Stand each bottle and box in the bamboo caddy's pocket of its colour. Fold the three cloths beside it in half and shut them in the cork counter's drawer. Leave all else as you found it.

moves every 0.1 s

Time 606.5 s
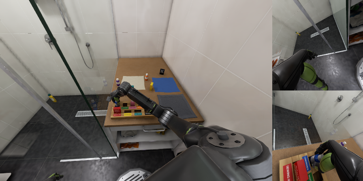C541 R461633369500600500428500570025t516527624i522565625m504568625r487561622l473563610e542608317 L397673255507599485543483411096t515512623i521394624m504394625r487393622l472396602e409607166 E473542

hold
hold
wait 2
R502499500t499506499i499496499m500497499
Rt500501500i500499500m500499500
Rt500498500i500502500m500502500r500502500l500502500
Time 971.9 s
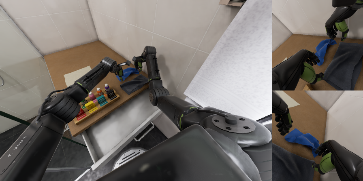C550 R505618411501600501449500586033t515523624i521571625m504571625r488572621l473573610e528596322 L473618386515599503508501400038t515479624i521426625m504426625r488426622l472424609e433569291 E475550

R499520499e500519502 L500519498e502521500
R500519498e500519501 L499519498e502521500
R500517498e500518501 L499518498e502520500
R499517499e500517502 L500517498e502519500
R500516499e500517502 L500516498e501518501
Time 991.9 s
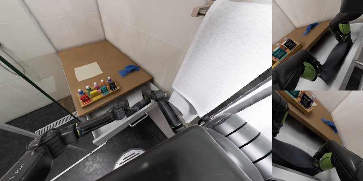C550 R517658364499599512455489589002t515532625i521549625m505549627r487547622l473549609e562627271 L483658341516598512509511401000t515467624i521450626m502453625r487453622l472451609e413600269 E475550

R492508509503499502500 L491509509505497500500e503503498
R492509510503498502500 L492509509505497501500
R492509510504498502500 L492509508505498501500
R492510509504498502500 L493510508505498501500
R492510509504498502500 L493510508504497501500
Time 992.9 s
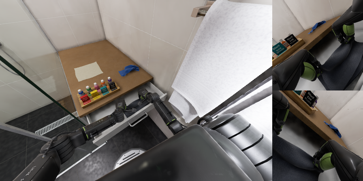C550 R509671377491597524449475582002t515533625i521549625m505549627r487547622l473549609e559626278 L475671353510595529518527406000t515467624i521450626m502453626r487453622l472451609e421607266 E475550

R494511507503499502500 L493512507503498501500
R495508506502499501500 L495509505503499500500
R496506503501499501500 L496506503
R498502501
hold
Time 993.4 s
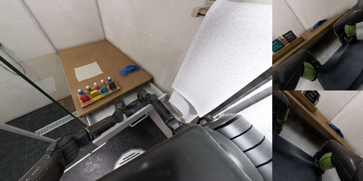C550 R506676380489596527448471581002t515533625i521550625m505549627r487547622l473549609e558626281 L473676356509594533520530407000t515467624i522450626m502453626r487453622l472451609e424608265 E475550

hold
R500499499
Rt504534485m500488493 Lt504467486i497521490
Rt502526490i498488494m500495495r500505501l499505501 Lt503476491i498513494m502504497r500496500l499495500
Rt500508497i499504499m499510500r500510500l498511501 Lt501493497i499496499m501491499r499489500l499488501
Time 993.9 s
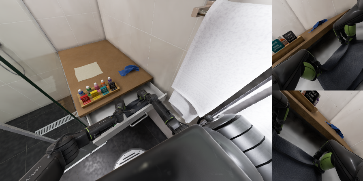C550 R506676380489596527448471581002t515534624i520551626m506551627r487550622l472552609e558626281 L473676356509594533520531407001t515466624i521449626m503451626r487450622l472448609e424608265 E475550

Rt499495500i500514501m497514499r499521502l499517501 Lt500505500i500486501m501486500r500486500l499483501
Rt500492500i501516500m498512499r500516501l500512500 Lt500508501i501485500m501484500r500485500l501485500
Rt500489501i501514500m499510499r500509499 Lt500510502i500487499m501487500r501490500
Rt500495500i500506499m499505499l501505499 Lt500505501i500495499m501494500r500494500l501496499
Rt500499500i500501500m500502500 Lt500501500
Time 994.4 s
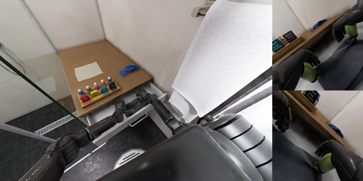C550 R506676380489596527448471581027t515526624i521568625m504567625r487567621l472568609e558626281 L473676356509594533520531407027t515474625i521432625m504432625r487433622l472431609e424608265 E475550

Li500501500
Ri500499500
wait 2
R501490497t500497500i500503500m500503500r500504500l500503500 L501491497t500505500i500495500m500495500r500495500l500495500e495496503
R502480495 L503481495e490494504
R504470493500501499500e502502492 L505471494499501500500e486491504
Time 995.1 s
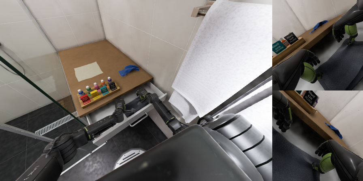C550 R507672379489596527448471581030t515525624i521569625m504570626r487570621l473572609e559626279 L474672355509594533520531407033t515477624i521429625m504429625r487429622l472427609e422607266 E475550

R505464491498502498500e500502493 L505465493497502500500e484488505
R505462491497502498500e500501497 L506462492496503499500e483484507
R506462493497503498500 L506462493495503499500e485483509
R505462495496503498500 L505462495495503499500e488481510
R504462498496503497500 L505461497495503499500e490480511
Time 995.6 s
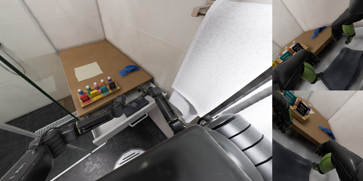C550 R510652375493597522451477584032t515524624i521570625m504570626r487571621l473572609e559626278 L477653351511596525515523404035t515478624i521428625m504428625r487427622l472426609e413599270 E475550

R503462504496502496500 L503462503495502499500e494479514
R501463510496501497500 L501463508494502500500
R499463513496501497500 L501463511494502500500
R499465514496501496500 L502464512495502500500
R500472511497501497500 L501471509496501500500
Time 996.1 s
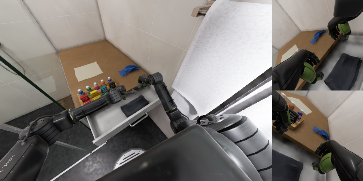C550 R511633380500599515453487587032t515524624i521570625m504570626r487571621l473572609e556621293 L478633355512598515511513402035t515478624i521428625m504428625r487427622l472426609e412587278 E475550

R500480506498500498500 L499480505
R500489502499500499500 L500489501499500499500
L500495499
L499499499500500500500
hold
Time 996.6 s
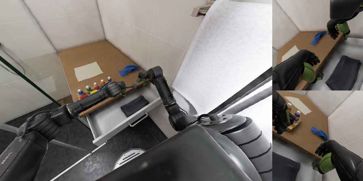C550 R512628382501599513453490588032t515524624i521570625m504570626r487571621l473572609e555619298 L478628357513598512511511401035t515478624i521428625m504428625r487427622l472426609e412584280 E475550

L500499499
R499498499
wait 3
R500499500 L500499499
R501498505500501500500
R503495515501503499500e490495509
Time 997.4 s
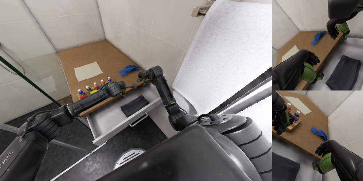C550 R512628384501599513453490588032t515524624i521570625m504570626r487571621l473572609e555619299 L479628357513598512511511401035t515478624i521428625m504428625r487427622l472426609e413584280 E475550

R505492525501504499500e482493515
R505491532500505499500e477489520 Le499497501
R504490536500505498500e473484524
R502488537499504498500e470480526
R498488535498503498500e468476526
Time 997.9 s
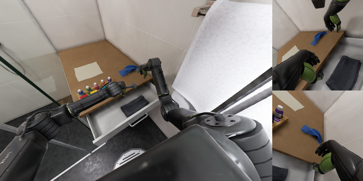C550 R515623401505599511461491592032t515524624i521570625m504570626r487571621l473572609e543611310 L479628357513598512511511401035t515478624i521428625m504428625r487427622l472426609e413583280 E475550

R492488531498501498500e468473525
R487487525498499499500e470471523
R483488519497497499500e473471519
R482488513497496498500e477472516
R483490508498496498500e482477512
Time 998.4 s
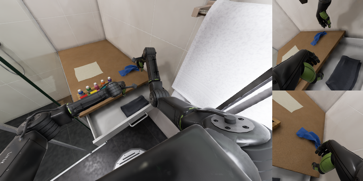C550 R508618415507600505458498591032t515524624i521570625m504570626r487571621l473572609e528597321 L479628357513598512511511401035t515478624i521428625m504428625r487427622l472426609e413583280 E475550

R486492505499497499500e488483508 L500499498
R492495502500498500500e493490505
R497496499500499500500
hold
hold
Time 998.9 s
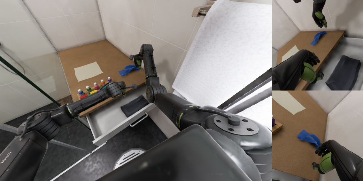C550 R504616416508600504455500589032t515524624i521570625m504570626r487571621l473572609e524592323 L479628357513598512511511401035t515478624i521428625m504428625r487427622l472426609e413583280 E475550

hold
hold
L499498501
L497497507499500501500
L496495515
L495492521498500501500
